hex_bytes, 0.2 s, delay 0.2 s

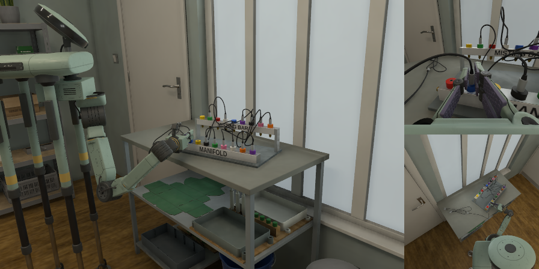R -82 428 1500, 41 0 91, 91 -1 -41, 11. Base. Camera 1313, -1 27 96, 100 4 0

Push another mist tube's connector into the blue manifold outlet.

8078008007FE8067F9FF3800800800
